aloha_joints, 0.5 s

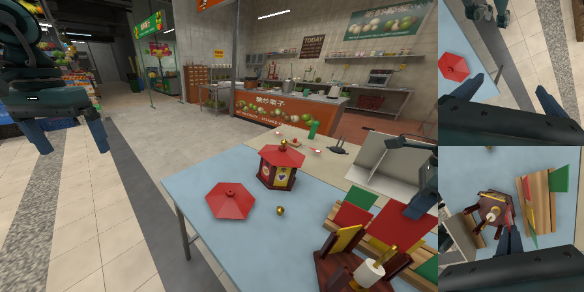R joints 14 130 -21 117 -56 71 -28, 311 -442 246, 1 0 -100, 61 -80 0, 3. L joints 134 55 -105 97 -62 109 -137, 409 292 374, -1 0 -100, 0 100 0, 110. Torso joints 373. Base. Camera 120 -5 528, 87 -4 -48, -5 -100 0
[2.339, 0.961, -1.833, 1.694, -1.084, 1.894, -2.386, 1.00, 0.236, 2.263, -0.359, 2.044, -0.973, 1.238, -0.490, 0.03, 0.373, 0.000, 0.000, 0.000]

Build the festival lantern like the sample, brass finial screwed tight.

[2.340, 0.959, -1.833, 1.691, -1.083, 1.896, -2.387, 1.00, 0.111, 2.170, -0.441, 2.102, -1.145, 1.043, -0.406, 0.00, 0.372, 0.000, 0.000, 0.000]
